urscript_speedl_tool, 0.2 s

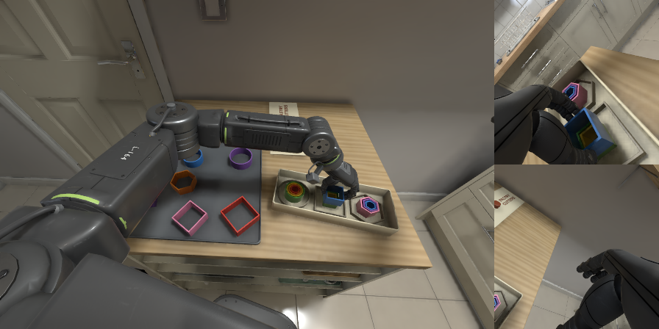R 409 208 223, 0 100 0, 32 0 95, 81, tips 13 -10 103, 18 89 104, 3 90 105, -11 90 102, -24 88 86. L 238 469 284, 0 100 2, -97 0 24, 41, tips 12 -12 104, 20 -66 105, 5 -66 105, -8 -35 47, -18 -35 42. Base. Head 18 51. Camera 529, 0 77 63, 100 0 0

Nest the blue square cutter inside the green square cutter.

speedl(in_tool([0.000, 0.000, 0.000, 0.00, 0.00, 0.00]), a=5) # right
rq_move(0) # right
set_thumb([0.000, 0.000, 0.000]) # right
set_index([0.000, 0.000, 0.000]) # right
set_middle([0.000, 0.000, 0.000]) # right
set_ring([0.000, 0.000, 0.000]) # right
set_little([0.000, 0.000, 0.000]) # right
speedl(in_tool([0.002, 0.000, 0.054, 0.00, 0.00, 0.00]), a=5) # left
rq_move(171) # left
set_thumb([0.000, 0.000, 0.000]) # left
set_index([0.000, 0.000, 0.000]) # left
set_middle([0.000, 0.000, 0.000]) # left
set_ring([0.000, 0.000, 0.000]) # left
set_little([0.000, 0.000, 0.000]) # left
set_base([0.000, 0.000, 0.00])
set_head([0.00, 0.00])
